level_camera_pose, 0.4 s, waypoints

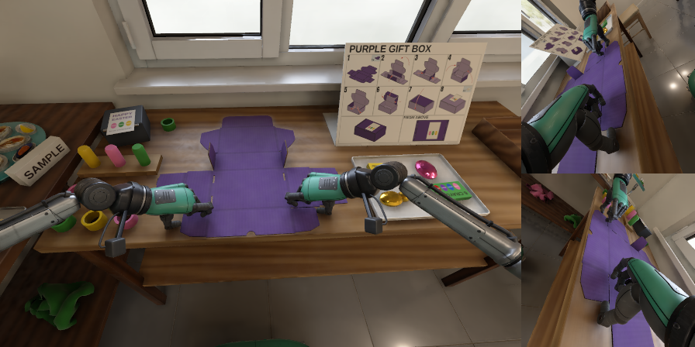R 123 501 316, -11 99 14, -96 -14 23, 31, tips 15 15 107, 16 78 107, 6 44 74, -10 40 66, -22 39 59. L -165 501 280, 10 99 13, -93 14 -34, 31, tips 15 -15 107, 16 -78 108, 6 -44 74, -10 -40 66, -21 -39 60. Base. Head -3 40. Camera 501, 1 75 66, 100 -1 0
R531625329489599514404486523031t500500500i500500500m500500500r500500500l500500500 L459625320510599513407514466031t500500500i500500500m500500500r500500500l500500500 B500500500 E500500

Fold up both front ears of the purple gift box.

R529626329489598513404486523030t502500500 L460626320511599513407515466030t502499499
